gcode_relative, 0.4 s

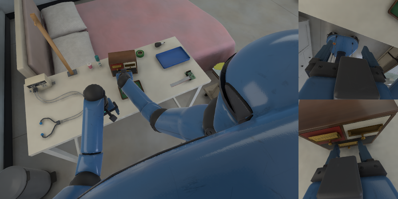R 717 -266 48, 72 -32 -61, -40 -91 0, 59. L 460 -35 116, 0 0 -100, 0 -100 0, 94. Camera 85 -37 836, 41 -28 -87, -56 -83 0

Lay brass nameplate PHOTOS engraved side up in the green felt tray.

T1 G91 G1 X-0.1 Y0.1 Z4.5 A-0.3 B-0.9 C0.0 S56.8
